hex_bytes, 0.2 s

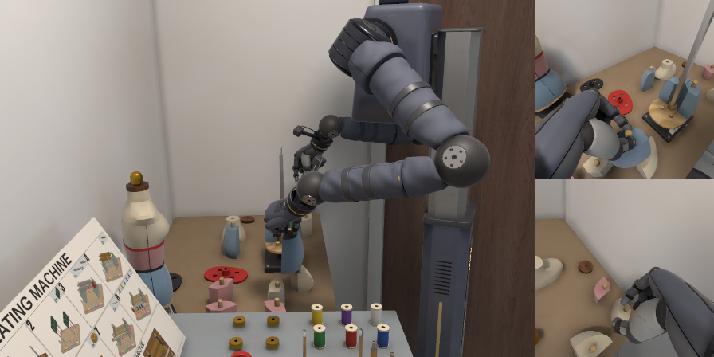R 90 507 1645, -18 98 -10, -43 2 90, 11, tips 15 28 124, 15 65 125, 6 44 74, -10 40 66, -22 39 59. L 35 501 1205, 21 84 50, 92 0 -38, 1, tips 14 -34 125, 17 -55 126, 6 -44 63, -10 -41 56, -22 -41 51. Base. Camera 680, -1 29 96, 100 3 0

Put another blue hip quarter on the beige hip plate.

800800800800800800E2F8008008008008008008008008008008008008008008009E97468708067FE7F7FFF8008008008008008008008008007FD7F07F7800800800800800800
